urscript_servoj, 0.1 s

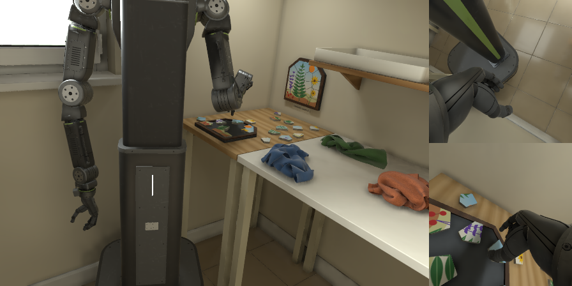R joints -26 6 32 119 37 -67 -32, 316 -370 872, 0 -1 -100, 100 8 0, 30, tips 13 10 104, 13 69 105, 5 36 62, -8 34 55, -18 33 50. L joints -6 15 -105 27 -21 -13 35, -64 266 530, -8 60 -80, 6 80 60, 40, tips 13 -13 104, 18 -66 105, 3 -66 106, -10 -66 102, -23 -68 92. Torso joints 853. Base. Camera -1234 24 1335, 91 -19 -37, -18 -98 8
servoj([-0.4575, 0.1125, 0.5609, 2.0842, 0.6428, -1.1644, -0.5503]) # right
rq_move(159) # right
set_thumb([0.013, 0.010, 0.104]) # right
set_index([0.013, 0.069, 0.105]) # right
set_middle([0.005, 0.036, 0.062]) # right
set_ring([-0.008, 0.034, 0.055]) # right
set_little([-0.018, 0.033, 0.050]) # right
servoj([-0.1126, 0.2671, -1.8313, 0.4667, -0.3623, -0.2222, 0.6065]) # left
rq_move(128) # left
set_thumb([0.013, -0.013, 0.104]) # left
set_index([0.018, -0.066, 0.105]) # left
set_middle([0.003, -0.066, 0.106]) # left
set_ring([-0.010, -0.066, 0.102]) # left
set_little([-0.023, -0.068, 0.092]) # left
set_torso([0.853])
set_base([0.000, 0.000, 0.0000])

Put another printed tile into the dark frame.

servoj([-0.4965, 0.2116, 0.5753, 2.0471, 0.6644, -1.0897, -0.5204]) # right
rq_move(158) # right
set_thumb([0.013, 0.009, 0.105]) # right
set_middle([0.005, 0.036, 0.061]) # right
set_little([-0.017, 0.033, 0.050]) # right
servoj([-0.1133, 0.2656, -1.8303, 0.4639, -0.3638, -0.2210, 0.6074]) # left
set_little([-0.023, -0.067, 0.092]) # left
set_base([0.000, 0.000, 0.0001])
